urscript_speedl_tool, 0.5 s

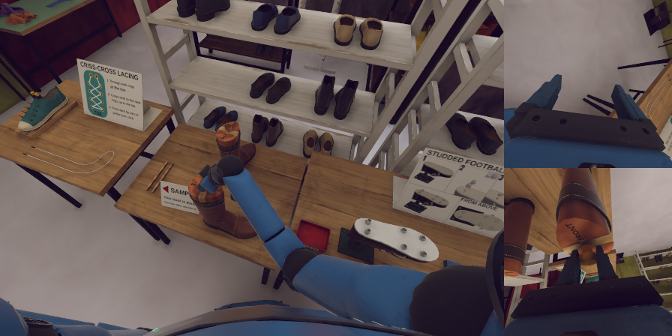R -173 706 435, -50 82 27, -47 0 -88, 31. L -659 686 32, -57 82 10, -36 -35 87, 94. Base. Head -6 54. Camera 1044, 0 81 58, 100 0 0

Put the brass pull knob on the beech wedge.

speedl(in_tool([-0.001, -0.001, 0.000, 0.71, -0.01, 1.03]), a=5) # right
rq_move(192) # right
speedl(in_tool([0.000, 0.000, 0.000, 0.00, 0.00, 0.00]), a=5) # left
rq_move(0) # left
set_base([0.000, 0.000, 0.000])
set_head([0.00, 0.00])
